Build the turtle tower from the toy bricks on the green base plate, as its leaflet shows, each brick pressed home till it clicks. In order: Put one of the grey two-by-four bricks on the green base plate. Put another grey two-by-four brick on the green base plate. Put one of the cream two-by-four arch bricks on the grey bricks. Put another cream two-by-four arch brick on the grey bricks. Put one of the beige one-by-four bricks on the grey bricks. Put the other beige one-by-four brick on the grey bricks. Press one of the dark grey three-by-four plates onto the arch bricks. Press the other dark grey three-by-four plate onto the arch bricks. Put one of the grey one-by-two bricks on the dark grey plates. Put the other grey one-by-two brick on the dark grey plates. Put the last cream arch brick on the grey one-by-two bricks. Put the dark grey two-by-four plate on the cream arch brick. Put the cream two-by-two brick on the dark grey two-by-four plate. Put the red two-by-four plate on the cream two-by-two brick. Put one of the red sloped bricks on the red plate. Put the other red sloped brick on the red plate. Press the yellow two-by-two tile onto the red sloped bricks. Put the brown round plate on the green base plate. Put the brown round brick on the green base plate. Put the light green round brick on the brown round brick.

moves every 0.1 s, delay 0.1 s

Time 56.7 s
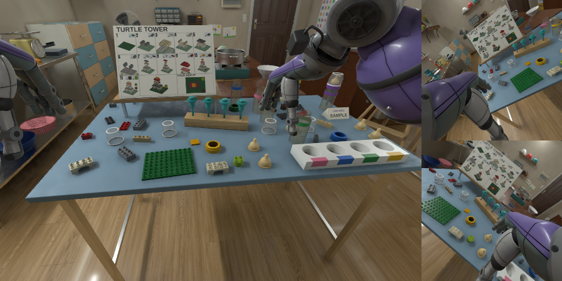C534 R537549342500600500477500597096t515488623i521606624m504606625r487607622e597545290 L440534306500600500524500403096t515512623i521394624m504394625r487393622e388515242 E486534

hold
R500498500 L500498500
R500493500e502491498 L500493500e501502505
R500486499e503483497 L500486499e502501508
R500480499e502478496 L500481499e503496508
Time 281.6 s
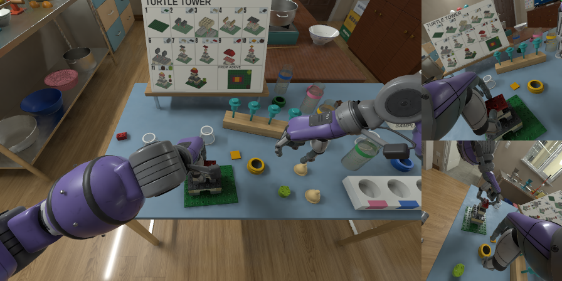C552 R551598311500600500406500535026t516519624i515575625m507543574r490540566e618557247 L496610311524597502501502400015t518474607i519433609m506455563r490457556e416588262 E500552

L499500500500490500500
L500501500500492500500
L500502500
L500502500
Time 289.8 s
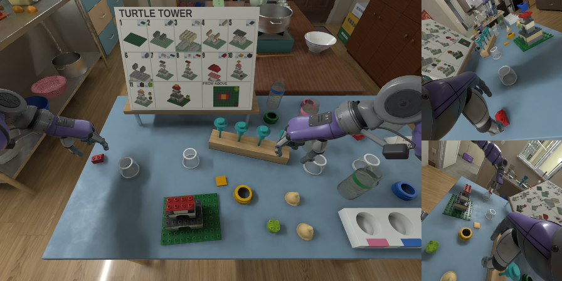C552 R551598311500600500406500535026t516519624i515575625m507543574r490540566e618557247 L405626335501600500404501472040t515491624i515415625m506457574r490460566e392563261 E500552

hold
hold
hold
L501507501t500494500i500505500
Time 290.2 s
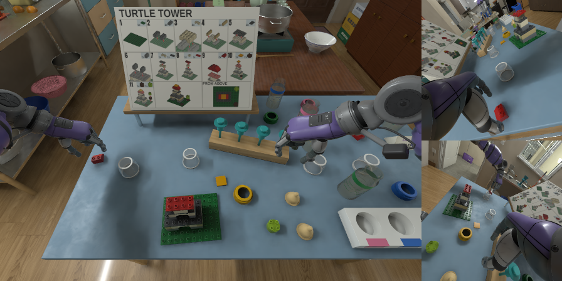C552 R551598311500600500406500535026t516519624i515575625m507543574r490540566e618558247 L404626335500600500403500474040t515491624i515415625m506457574r490460566e392563262 E500552

L501514502
L501518502i500505500
L500517501500500501500t500496500i500505500
L500514500t500497500i500505500
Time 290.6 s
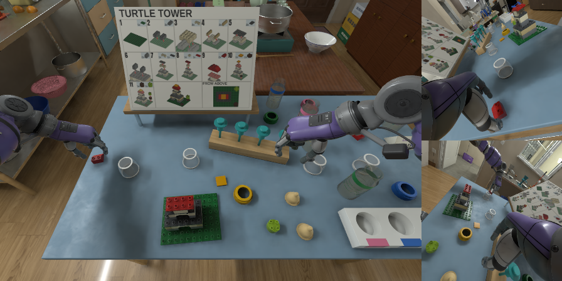C552 R551598311500600500406500535026t516519624i515575625m507543574r490540566e618558247 L404633336500600500403500474032t515485624i515421625m506457574r490460566e395565264 E500552

L500511500t500497500i500505500
L500506500t500497500i500505500
Lt500496500i500505500
Lt500496500i500505500
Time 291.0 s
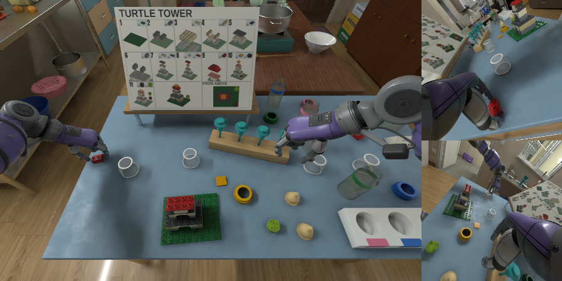C552 R551598311500600500406500535026t516519624i515575625m507543574r490540566e618558247 L404635336499600500403499474025t515482624i515427625m506457574r490460566e396566265 E500552

Lt500496500i500505500
L500499500t500496500i500505500
L500496500t500496500i500505500
L500491500t500496500i500505500
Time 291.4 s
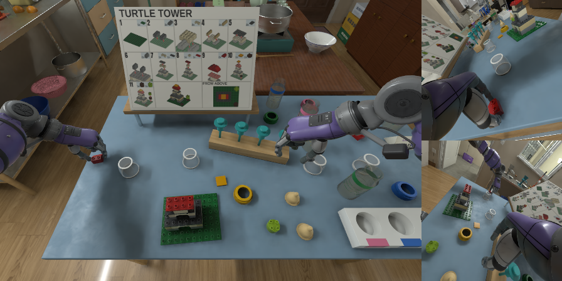C552 R551598311500600500406500535026t516519624i515575625m507543574r490540566e618558247 L404635336499600500403499474018t515478624i515432626m506457574r490460566e396566265 E500552

L500487500t499500500i500502500
L500484500t500493499i501508498m500500499r500500499
L500484500t501486497i502514496m500500497r500500497
L500489500t502481495i503518494
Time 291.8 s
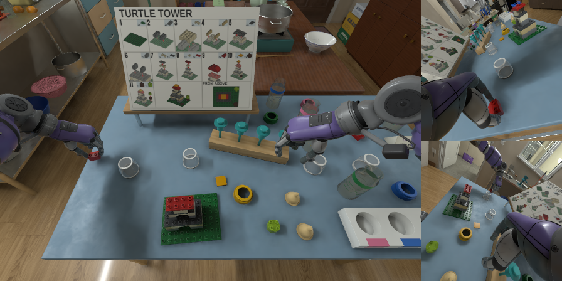C552 R551598311500600500406500535026t516519624i515575625m507543574r490540566e618558247 L404628335499600500403499474016t515476624i516435625m506457572r490460564e393564263 E500552

Li502517494m500500497r500500497
Lt502480495i502519494m500500497r500500497
Lt502481495m500500497
Lm500500497r500500497
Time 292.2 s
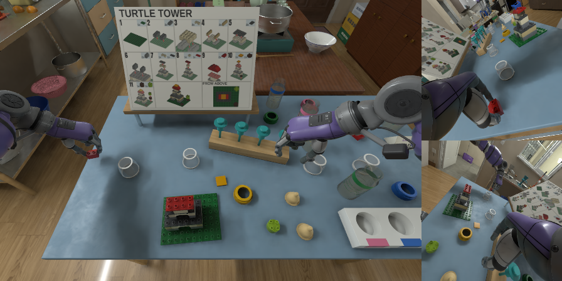C552 R551598311500600500406500535026t516519624i515575625m507543574r490540566e618558247 L404628335499600500403499474015t515476624i515435625m507456569r490460561e393564263 E500552

Lm500500497r500499497
Le505508500
Lm500500497r500499497e509514500
Le510516500
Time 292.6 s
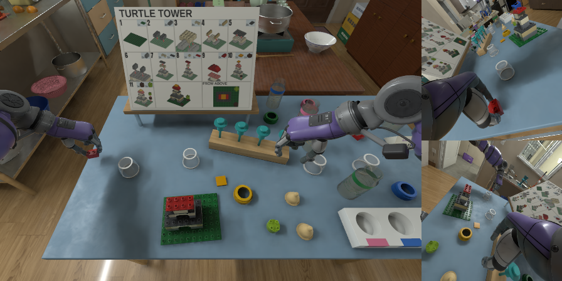C552 R551599311500600500406500535026t516519624i515575625m507543574r490540566e618558247 L404628336499600500403500474015t515476624i515435625m507456566r490459558e395567263 E500552

L500500500e510514501
Lm500499498r500499499e510514502
Le511513502
Le511512503
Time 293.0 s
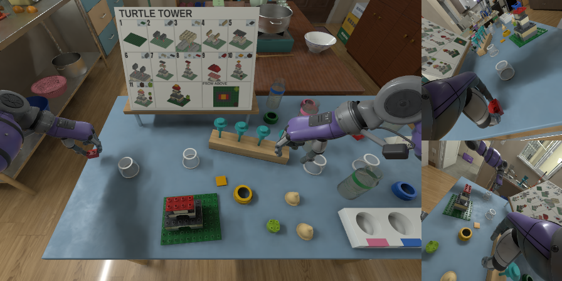C552 R551598311500600500406500535026t516519624i515575625m507543574r490540566e618558247 L404627336500600500403500474015t515476624i515435625m507455563r490458556e399573263 E500552

hold
hold
L499500500
hold
hold
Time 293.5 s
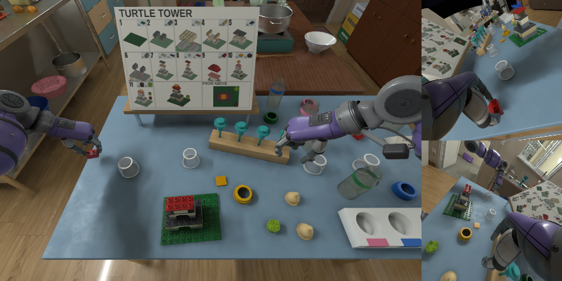C552 R551598311500600500406500535026t516519624i515575625m507543574r490540566e618558247 L404628336499600500403499474015t515476624i515435625m507455563r490458556e401574264 E500552

L506488496500492500500
L512475491500483500500
L517465486500476500500e486512459
L521460485500472499500
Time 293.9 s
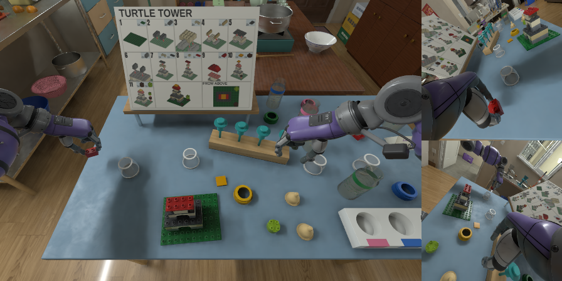C552 R551598311500600500406500535026t516519624i515575625m507543574r490540566e618558247 L408619332499600500411499455015t515476624i515435625m507455563r490458556e397577253 E500552

L523457484500470499500
L522457484501470499500
L519463486501474499500
L516470489500479498500
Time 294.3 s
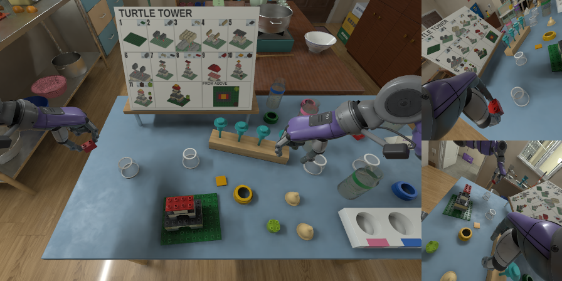C552 R551598311500600500406500535026t516519624i515575625m507543574r490540566e618557247 L417601326499600501437500422015t515476624i515435625m507455563r490458556e392578240 E500552

L509483494499488498500
hold
L500500500500500500500
L500500500
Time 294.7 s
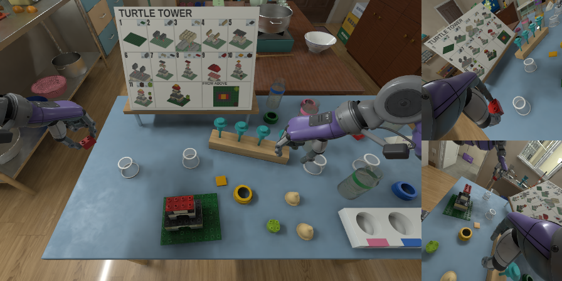C552 R551598311500600500406500535026t516519624i515575625m507543574r490540566e618557247 L419597324500600500446500416015t515476624i515435625m507455563r490458556e392578239 E500552

hold
hold
B499498501
B499495503
B498491505
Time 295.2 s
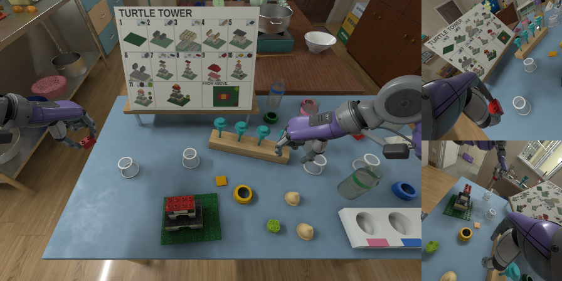C552 R551598311500600500406500535026t516519624i515575625m507543574r490540566e618557247 L420597324500600500445500416015t515476624i515435625m507455563r490458556e392578238 E500552

B498487507
B498483509
B497480512
B496477514
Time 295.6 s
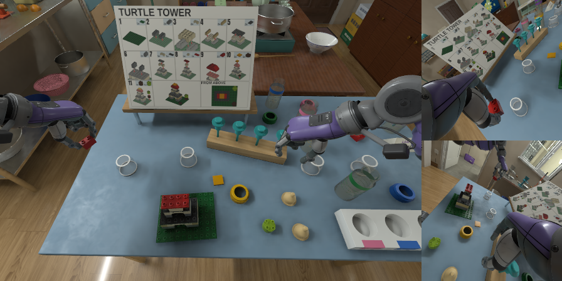C552 R551598311500600500406500535026t516519624i515575625m507543574r490540566e619557247 L419597324500600500445500416015t515476624i515435625m507455563r490458556e393578238 E500552

Lt500481495r500499500 B496474515
B496471517
B495468518
B495466520
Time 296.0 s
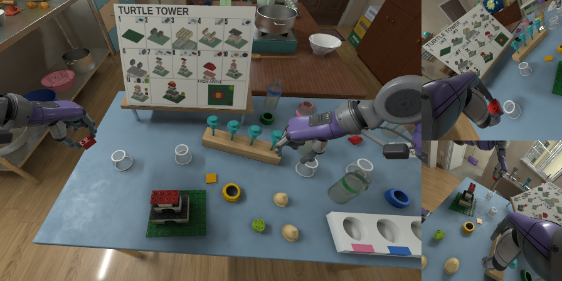C552 R551598311500600500406500535026t516519624i515575625m507543574r490540566e620557247 L419597324500600500445500416015t514476624i515435625m507455563r490457556e394578238 E500552

B495464520
B494463521
B494462522
B494461523
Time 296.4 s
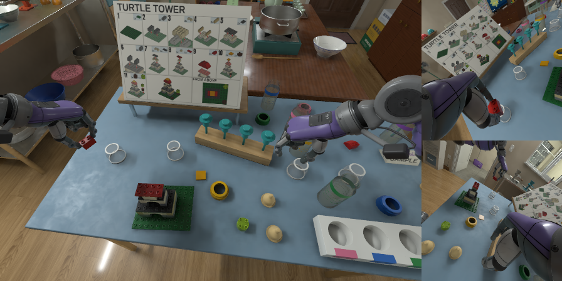C552 R551598311500600500406500535026t516519624i515575625m507543574r490540566e619557247 L419597324500600500445500416015t514476624i515435625m507455563r490457556e393578237 E500552

Lt503481495 B494459523
B494459523
B495460523
B495461523
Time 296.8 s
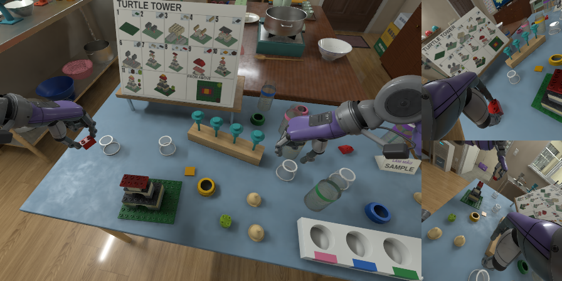C552 R551598311500600500406500535026t516519624i515575625m507543574r490540566e618558247 L419597324500600500445500416015t515476624i515435625m507455563r490457556e392578239 E500552

B494462521
B494463521
B495464520
B495467519
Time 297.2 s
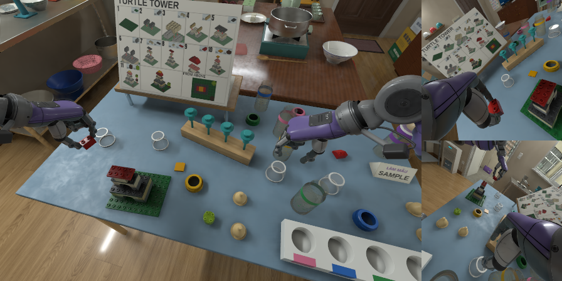C552 R551598311500600500406500535026t516519624i515575625m507543574r490540566e619558248 L419597324500600500445500416015t515476624i515435625m507455563r490457556e393578238 E500552

B495469518
B496473516
B496475514
B497477513
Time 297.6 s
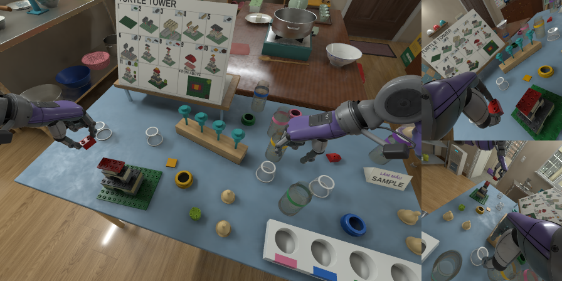C552 R551598311500600500406500535026t516519624i515575625m507543574r490540566e619557247 L419597324500600500445500416015t515476624i515435625m507455563r490457556e393578238 E500552

B497481511
B498484509
B498489507
B499492505
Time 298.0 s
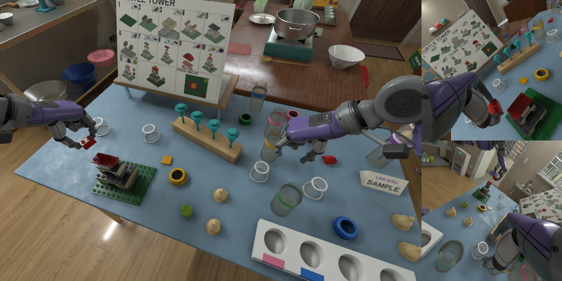C552 R551598311500600500406500535026t516519624i515575625m507543574r490540566e618557247 L419597324500600500445500416015t515476624i515435625m507455563r490457556e392578238 E500552

hold
hold
hold
hold
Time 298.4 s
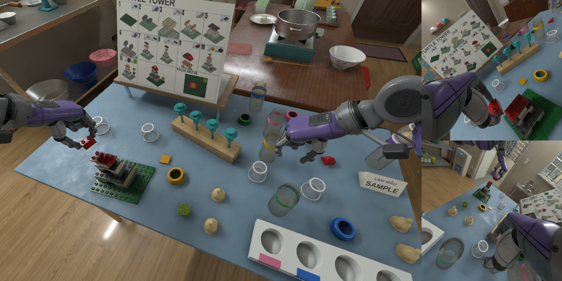C552 R551598311500600500406500535026t516519624i515575625m507543574r490540566e618557247 L419597324500600500445500416015t515476624i515435625m507455563r490457556e392578239 E500552

hold
L501499499500498500500
L506496495500490500500
L511494490500482500500
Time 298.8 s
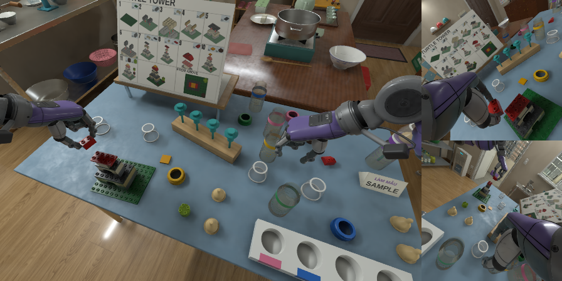C552 R551598311500600500406500535026t516519624i515575625m507543574r490540566e618557247 L420597324500600500447500415015t515476624i515435625m507455563r490457556e392578238 E500552

L513497488500479500500
L511502490500481500500
L507507494500488500500
L502509498
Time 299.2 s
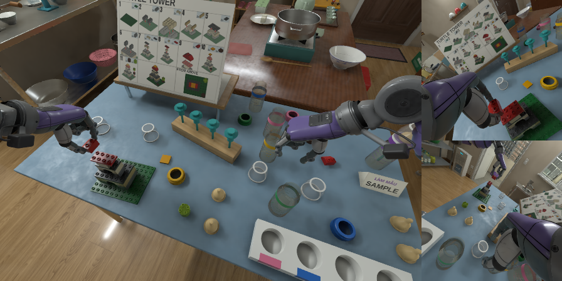C552 R551598311500600500406500535026t516519624i515575625m507543574r490540566e618557247 L425597319500600500474500403015t515476624i515435625m507455563r490457556e394582234 E500552

L500507500
hold
hold
hold
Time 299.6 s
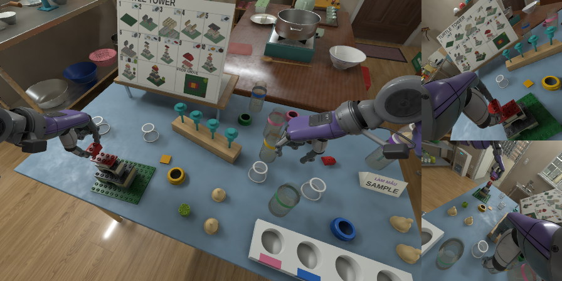C552 R551598311500600500406500535026t516519624i515575625m507543574r490540566e618557247 L425598319500600500474500403015t515476624i515435625m507455563r490457556e394582233 E500552

L500505500500500498500
L499511499500500497500
L499512499
L499510500501500499500
L500508500
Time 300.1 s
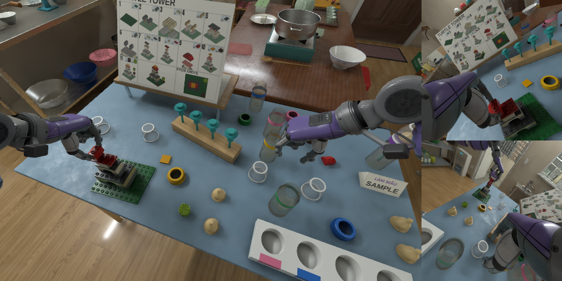C552 R551598311500600500406500535026t516519624i515575625m507543574r490540566e618557247 L424602319502600500474501403015t515476624i515435625m507455563r490457556e396584231 E500552

L500506500
L500503500
hold
hold
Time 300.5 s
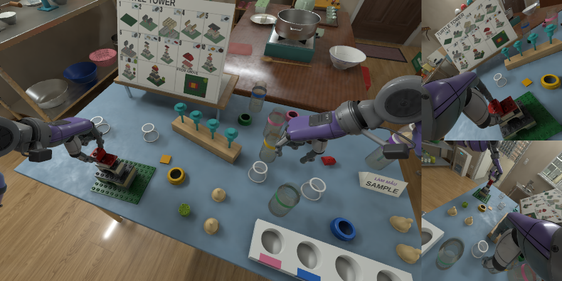C552 R551598311500600500406500535026t516519624i515575625m507543574r490540566e618557247 L424604319503600501474502403015t515476624i515435625m507455563r490457556e396584230 E500552

L500504500
L500507499
L500509499
L500510499
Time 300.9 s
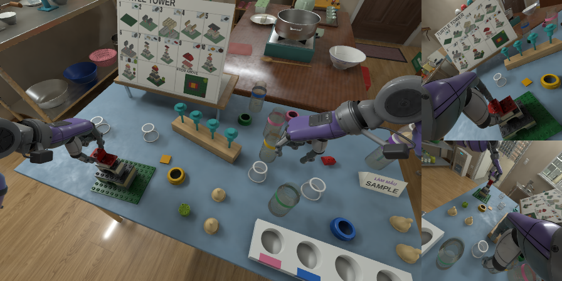C552 R551598311500600500406500535026t516519624i515575625m507543574r490540566e618557247 L424605319503600502474502403015t515475624i515435625m507455563r490457556e396585229 E500552

L500509499
hold
L500504500
L500501500
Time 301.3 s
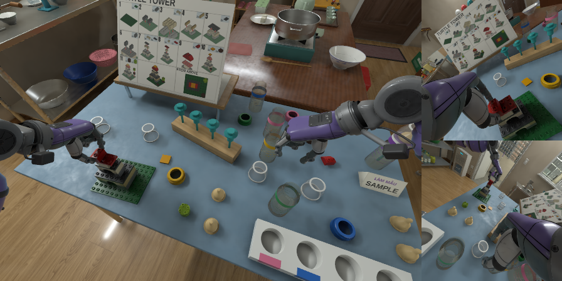C552 R551598311500600500406500535026t516519624i515575625m507543574r490540566e618558247 L424605319503600501474502403015t515475624i515435625m507455563r490457556e396585229 E500552

L500501500
L500501500
hold
hold
R509505504500498499500t499498500i500502500 L500501500t501490498i502509498
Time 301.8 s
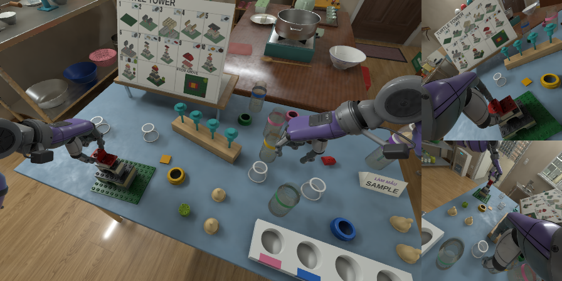C552 R551598311500600500406500535026t516519624i515575625m507543574r490540566e618557247 L424605319503600501474502403015t515476624i515435625m507455563r490457556e396585229 E500552

R520511508500495498500 L500500500t500499500i500500501
R533519514501492497500 Lt500501500i500499500
R542524518501490496500 L500498500t500502500i500499500
R549528521501489495500 L500490500t500502500i500499499
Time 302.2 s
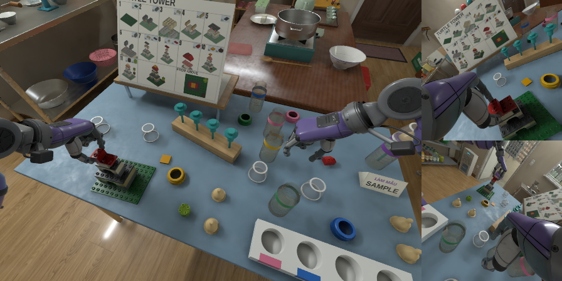C552 R564605316504600501403503524029t515517624i515577625m507544574r490540566e617558247 L424605319503600501474502403018t515477624i515432626m507455563r490457556e396584230 E500552

R550528521502488494500 L499480504t500503500i500498500
R551529521502488494500 L493478519499501501500t500506500i500492499m500501504r500502504e496492526
R550528521502488494500 L487484535t500504500m500502507r500501505
R548527520503489494500 L484503543499500501500t500502500m500501509r500501505
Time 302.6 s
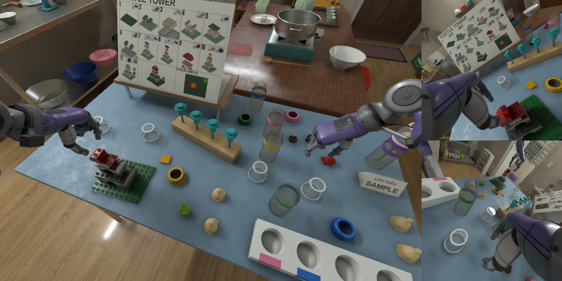C552 R585617325510599505401510508029t515517624i515577625m507544574r490540566e613562253 L422597327502600500473501404026t514482624i515426625m507457566r490458559e395581240 E500552

R543524518503490495500 L484523542i500498500r500501505
R534519514502492496500 L487530533500500501500m499499504r500501505
R522512510501495497500 L491526522m499500502r500501504
R511506505 L496516511501500501500m500500502
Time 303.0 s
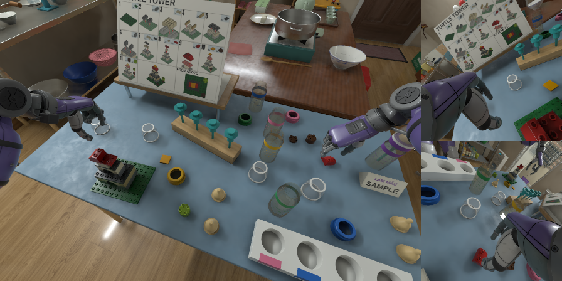C552 R600625331514599509401514496029t515517624i515577625m507544574r490540566e609564260 L416607341501600499473499404027t514482624i515424625m506457573r490459565e398581249 E500552

hold
R501500500501500499500 L500501500
hold
R500501500
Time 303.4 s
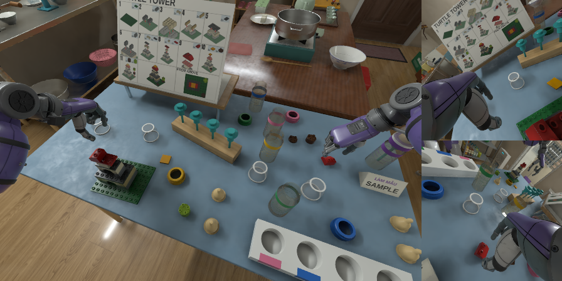C552 R601626332515598510401515496029t515517624i515577625m507544574r490540566e608564261 L416608342501600500473500404027t514482624i515424625m507457574r490459566e399582249 E500552

R500507501
R501514502500499499500
R501518501
R500517501t500503500i500497500
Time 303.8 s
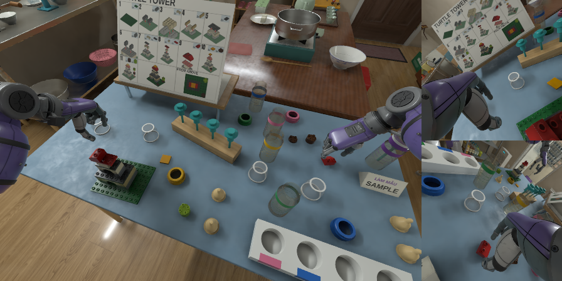C552 R601631332516598510401516495029t515517624i515577625m507544574r490540566e606565262 L416608342501600500473500404027t514482624i515424625m507457574r490459566e399582249 E500552

R500514500t500505500i500495500
R500510500i500495500
R500506500t500504500i500495500
Rt500503500i500495500
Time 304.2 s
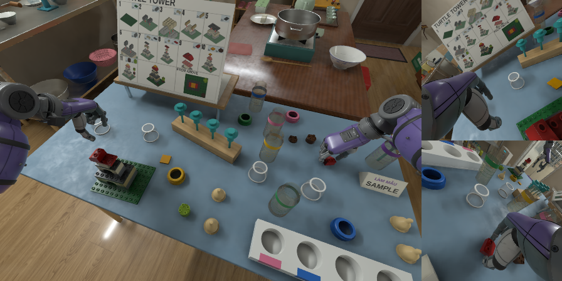C552 R601635332516598510401516495021t515521624i515572625m507544574r490540566e605567263 L416608342501600500473500404027t514482624i515424625m507457574r490459566e399582249 E500552

Rt500503500i500495500
Rt500503500i500495500
R500498500t500504500i500497500
R500495500t501505499i501493498
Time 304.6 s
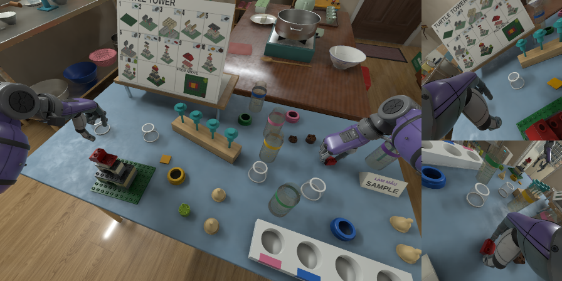C552 R601635332516598510401516495017t515524624i515568626m507544574r490540566e605567263 L416608342501600500473500404027t514482624i515424625m507457574r490459566e399582249 E500552

R500491500t501512497i502487496m500500497r500500497
R500487500t502517495i503481494
R500484500t501518495i502483495m500500497r500500497
R500484500i502482495m500500497r500500497
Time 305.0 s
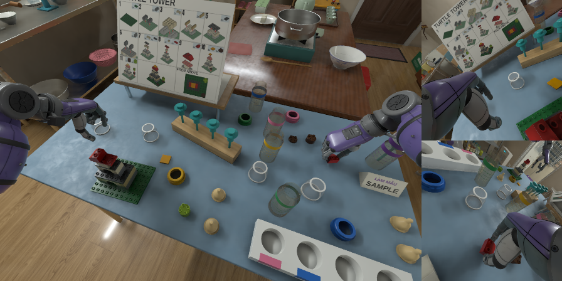C552 R601630332516598510401516495015t515525624i515567625m507544571r490540563e607565262 L416608342501600500473500404027t514482624i515424625m507457574r490459566e399582249 E500552

R500489500m500500497
Rm500500497r500500497
Rm500500497r500501497
hold
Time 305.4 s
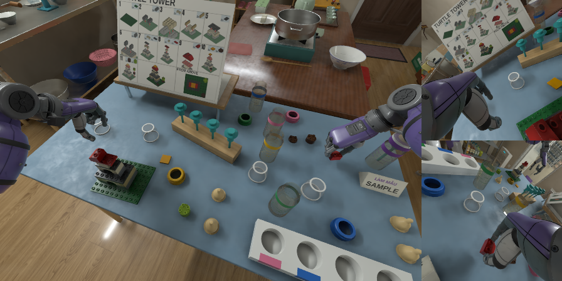C552 R601627332516598510401516495015t515525624i515567625m507544567r490541559e608564262 L416608342501600500473500404027t514482624i515424625m507457574r490459566e399582249 E500552

R498499500500501500500m500500497r500501497
R491489502500507500500
R483478503500514501500m500500497r500501498e510492490
R473467505500522501500
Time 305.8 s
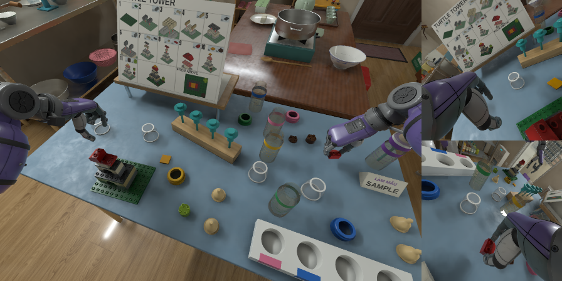C552 R597623333516598508401516505015t515525624i515567625m507544564r490542556e610563259 L416608342501600500473500404027t514482624i515424625m507457574r490459566e399582249 E500552

R466461506500527501500 L500500500
R459459508500529501500m500501499r500501500
R455462509500530501500
R451469509500531502500
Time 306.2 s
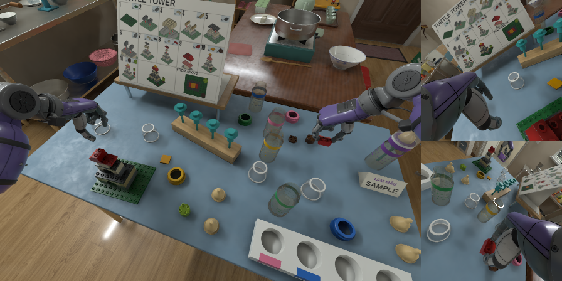C552 R579605336518598500414516549016t515525624i515567625m507545563r490543556e613560257 L416608342501600500473500404027t514482624i515424625m507457574r490459566e399582249 E500552

R448475509501531502500
R447483510501530501500
R446488510500529501500
R453491509500524501500
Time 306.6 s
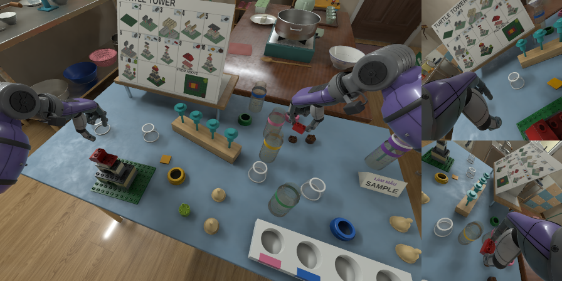C552 R557598340516599494441514580016t515525624i515567625m507545562r490543556e607563264 L416608342500600500473500404027t514482624i515424625m507457574r490459566e399582249 E500552

R464494507501519501500
R481497503501511501500
hold
R500500500
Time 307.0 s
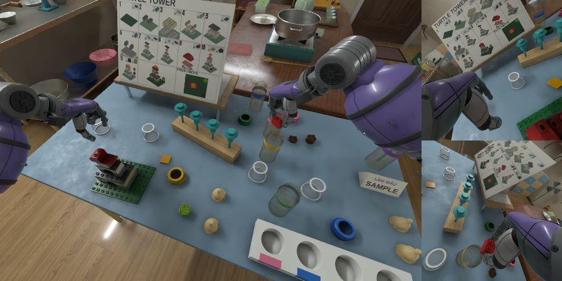C552 R549597341514599493453513587016t515525624i515567625m507545562r490543556e601565269 L416608342501600500473500404027t514482624i515424625m507457574r490459566e399582249 E500552

hold
hold
hold
B498502504
B493507516
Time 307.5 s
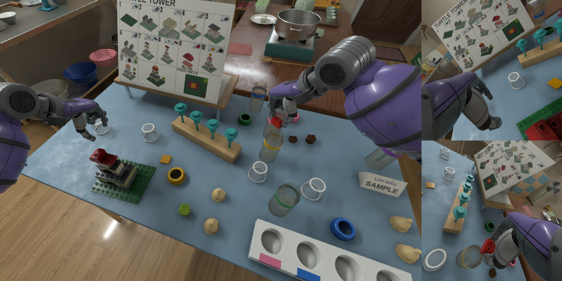C552 R549597341514599493452513587016t515525624i515567625m507545562r490543556e601565269 L416608342500600500473500404027t514482624i515424625m507457574r490459566e399582249 E500552

B486514534
B480520550
B474524562
B471527567
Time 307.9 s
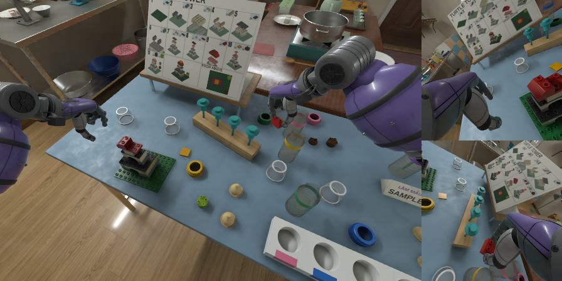C552 R549597341514599493452513587016t515525624i515567625m507545562r490543556e601565269 L416609342501600500473500404027t514482624i515424625m507457574r490459566e399582249 E500552

B471527568
B474525563
B478520553
B484515538
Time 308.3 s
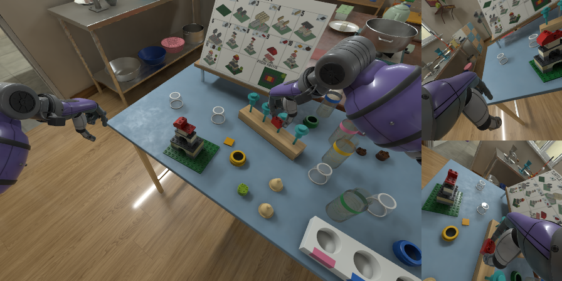C552 R550597342514599493452513587016t515525624i515567625m507545562r490543556e602566269 L416609342501600500473500404027t514482624i515424625m507457574r490459566e400582249 E500552

B492508520
hold
hold
hold
